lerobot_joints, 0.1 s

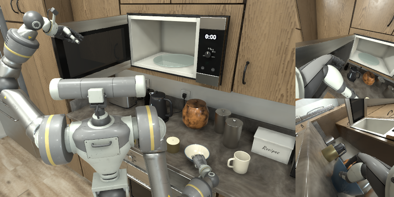R joints -34 -1 59 107 111 -58 -102, 225 -465 47, 71 -12 -69, 70 22 68, 0, tips 17 38 103, 15 56 105, 1 43 104, -11 42 99, -23 48 92. L joints 125 43 -50 96 -74 90 -91, 366 84 746, 0 -77 -63, -100 1 -1, 81, tips 13 10 103, 18 -89 104, 3 -89 105, -11 -90 102, -24 -88 86. Torso joints 370. Camera -664 -98 930, 89 -11 -45, -14 -99 -4
{"right_j1.pos": -34.4, "right_j2.pos": -0.8, "right_j3.pos": 59.4, "right_j4.pos": 106.8, "right_j5.pos": 110.9, "right_j6.pos": -58.2, "right_j7.pos": -101.9, "right_grip.pos": 0, "right_thumb_x.pos": 17.3, "right_thumb_y.pos": 37.9, "right_thumb_z.pos": 103.2, "right_index_x.pos": 15.2, "right_index_y.pos": 55.6, "right_index_z.pos": 105.0, "right_middle_x.pos": 1.1, "right_middle_y.pos": 43.3, "right_middle_z.pos": 104.4, "right_ring_x.pos": -11.0, "right_ring_y.pos": 41.9, "right_ring_z.pos": 99.1, "right_little_x.pos": -23.1, "right_little_y.pos": 48.0, "right_little_z.pos": 91.6, "left_j1.pos": 125.0, "left_j2.pos": 42.9, "left_j3.pos": -50.3, "left_j4.pos": 96.0, "left_j5.pos": -73.9, "left_j6.pos": 89.6, "left_j7.pos": -90.6, "left_grip.pos": 100, "left_thumb_x.pos": 12.6, "left_thumb_y.pos": 10.3, "left_thumb_z.pos": 103.3, "left_index_x.pos": 17.8, "left_index_y.pos": -89.0, "left_index_z.pos": 104.3, "left_middle_x.pos": 3.3, "left_middle_y.pos": -89.5, "left_middle_z.pos": 105.3, "left_ring_x.pos": -10.6, "left_ring_y.pos": -90.1, "left_ring_z.pos": 102.1, "left_little_x.pos": -23.6, "left_little_y.pos": -87.9, "left_little_z.pos": 85.7, "t1.pos": 369.6}

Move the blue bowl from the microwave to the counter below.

{"right_j1.pos": -34.4, "right_j2.pos": -0.8, "right_j3.pos": 59.4, "right_j4.pos": 106.7, "right_j5.pos": 110.9, "right_j6.pos": -58.3, "right_j7.pos": -102.0, "right_grip.pos": 15, "right_thumb_x.pos": 14.3, "right_thumb_y.pos": 25.9, "right_thumb_z.pos": 103.2, "right_index_x.pos": 16.2, "right_index_y.pos": 62.6, "right_index_z.pos": 105.0, "right_middle_x.pos": 0.2, "right_middle_y.pos": 52.3, "right_middle_z.pos": 104.4, "right_ring_x.pos": -11.0, "right_ring_y.pos": 50.9, "right_ring_z.pos": 100.1, "right_little_x.pos": -24.1, "right_little_y.pos": 56.0, "right_little_z.pos": 91.6, "left_j1.pos": 125.0, "left_j2.pos": 42.9, "left_j3.pos": -50.3, "left_j4.pos": 96.0, "left_j5.pos": -73.9, "left_j6.pos": 89.7, "left_j7.pos": -90.6, "left_grip.pos": 100, "left_thumb_x.pos": 12.6, "left_thumb_y.pos": 10.3, "left_thumb_z.pos": 103.3, "left_index_x.pos": 17.8, "left_index_y.pos": -89.0, "left_index_z.pos": 104.3, "left_middle_x.pos": 3.3, "left_middle_y.pos": -89.5, "left_middle_z.pos": 105.3, "left_ring_x.pos": -10.6, "left_ring_y.pos": -90.1, "left_ring_z.pos": 102.1, "left_little_x.pos": -23.6, "left_little_y.pos": -87.9, "left_little_z.pos": 85.7, "t1.pos": 369.6}
